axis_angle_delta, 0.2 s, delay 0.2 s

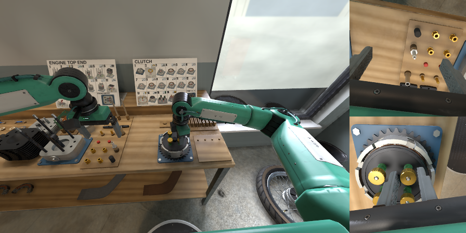R 498 -56 89, 0 -1 -100, -98 -19 0, 30. L 452 250 201, 1 0 -100, 2 100 0, 110. Base. Camera 140 -5 547, 76 -5 -65, -7 -100 0

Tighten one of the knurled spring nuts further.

right position: 0.0 0.1 0.7; rotation: 0.00 0.01 1.00 43.5
left position: 0.0 0.0 0.0; rotation: 0.69 0.72 0.11 0.1
base: 0.0 0.0 0.0
